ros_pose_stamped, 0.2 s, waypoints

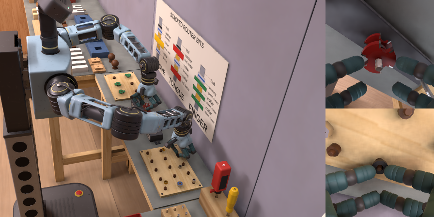R 540 -298 17, 16 7 -98, -41 91 0, 8, tips 19 -12 109, 19 13 109, -19 6 108, -19 -7 108. L 446 -41 88, -5 -9 -99, 66 -75 3, 33, tips 19 25 109, 19 -25 110, -19 -24 109, -19 24 109. Base. Camera 6 -1347 1044, 31 76 -57, 94 -32 9
right_pose: {position: {x: 0.5398, y: -0.2985, z: 0.0168}, orientation: {x: -0.209, y: 0.974, z: 0.019, w: 0.085}}
right_gripper: {position: 0.0083}
right_thumb: {thumb_x: 0.0186, thumb_y: -0.0119, thumb_z: 0.1086}
right_index: {index_x: 0.0186, index_y: 0.0126, index_z: 0.1085}
right_middle: {middle_x: -0.0186, middle_y: 0.0064, middle_z: 0.1083}
right_ring: {ring_x: -0.0186, ring_y: -0.0068, ring_z: 0.1080}
left_pose: {position: {x: 0.4461, y: -0.0411, z: 0.0885}, orientation: {x: 0.935, y: 0.351, z: -0.042, w: 0.034}}
left_gripper: {position: 0.0333}
left_thumb: {thumb_x: 0.0186, thumb_y: 0.0249, thumb_z: 0.1092}
left_index: {index_x: 0.0186, index_y: -0.0246, index_z: 0.1095}
left_middle: {middle_x: -0.0186, middle_y: -0.0235, middle_z: 0.1088}
left_ring: {ring_x: -0.0186, ring_y: 0.0235, ring_z: 0.1088}
base: {forward: 0.0000, left: 0.0000, turn_left: 0.000}

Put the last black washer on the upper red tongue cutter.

right_pose: {position: {x: 0.5398, y: -0.2986, z: 0.0165}, orientation: {x: -0.209, y: 0.974, z: 0.019, w: 0.085}}
right_gripper: {position: 0.0000}
right_thumb: {thumb_x: 0.0186, thumb_y: -0.0099, thumb_z: 0.1071}
right_index: {index_x: 0.0186, index_y: 0.0094, index_z: 0.1067}
right_middle: {middle_x: -0.0186, middle_y: 0.0054, middle_z: 0.1077}
right_ring: {ring_x: -0.0186, ring_y: -0.0058, ring_z: 0.1074}
left_pose: {position: {x: 0.4462, y: -0.0411, z: 0.0885}, orientation: {x: 0.935, y: 0.351, z: -0.042, w: 0.034}}
left_gripper: {position: 0.0337}
left_thumb: {thumb_x: 0.0186, thumb_y: 0.0247, thumb_z: 0.1092}
left_index: {index_x: 0.0186, index_y: -0.0247, index_z: 0.1094}
left_middle: {middle_x: -0.0186, middle_y: -0.0240, middle_z: 0.1091}
left_ring: {ring_x: -0.0186, ring_y: 0.0240, ring_z: 0.1091}
